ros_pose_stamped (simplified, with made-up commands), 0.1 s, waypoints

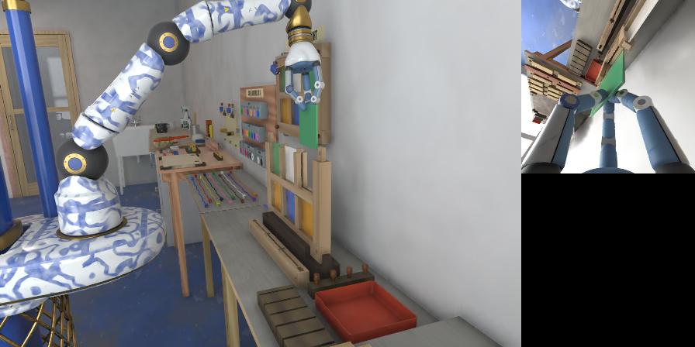R 592 -102 1226, -1 -25 -97, 100 0 -1, 0, tips 0 -9 146, 5 4 145, -5 4 145. Base. Camera 231 -914 1263, 27 94 -22, 96 -29 -4
pose: {position: {x: 0.5925, y: -0.1015, z: 1.2259}, orientation: {x: 0.699, y: 0.704, z: -0.093, w: 0.086}}
gripper: {position: 0.0000}
thumb: {thumb_x: 0.0000, thumb_y: -0.0095, thumb_z: 0.1455}
index: {index_x: 0.0049, index_y: 0.0044, index_z: 0.1448}
middle: {middle_x: -0.0052, middle_y: 0.0042, middle_z: 0.1453}
base: {forward: 0.0000, left: 0.0000, turn_left: 0.000}

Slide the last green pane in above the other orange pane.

pose: {position: {x: 0.5962, y: -0.1000, z: 1.2213}, orientation: {x: 0.700, y: 0.703, z: -0.092, w: 0.091}}
gripper: {position: 0.0377}
thumb: {thumb_x: 0.0000, thumb_y: 0.0189, thumb_z: 0.1253}
index: {index_x: -0.0264, index_y: -0.0155, index_z: 0.1137}
middle: {middle_x: 0.0258, middle_y: -0.0157, middle_z: 0.1142}
base: {forward: 0.0002, left: 0.0000, turn_left: -0.001}
